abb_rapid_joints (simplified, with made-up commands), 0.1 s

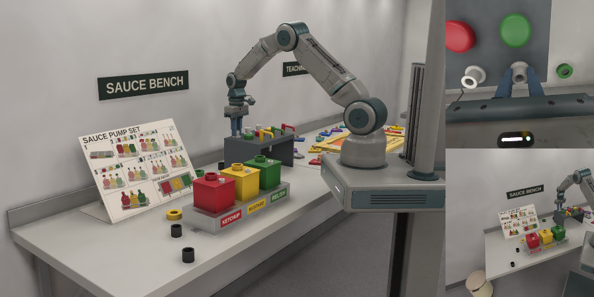R joints 38 43 -11 84 9 54 -11, 472 -419 174, 0 0 -100, 65 76 0, 23. Torso joints 568. Base. Camera 508 1374 564, 1 -97 -25, -100 -1 -1
MoveAbsJ [38.4,42.6,-10.8,84.3,8.9,53.9,-11.0], v10, fine, tool0;
g_MoveTo 23.2;
Set_torso [568.2];
Set_base [0.0,0.0,0.0];

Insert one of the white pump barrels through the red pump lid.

MoveAbsJ [38.3,41.8,-10.9,84.0,8.7,55.0,-10.9], v40, fine, tool0;
g_MoveTo 18.4;
